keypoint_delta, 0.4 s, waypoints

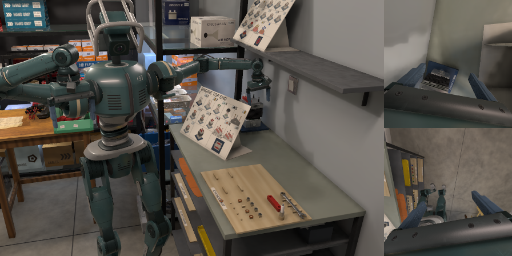R -376 424 1042, 0 100 0, -82 0 -57, 110. L 380 621 1831, 13 99 3, -94 13 -30, 104. Base. Camera 842, 0 40 92, 100 -1 0

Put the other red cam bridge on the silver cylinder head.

R500500501 L500501501500499500500499500 B571475498
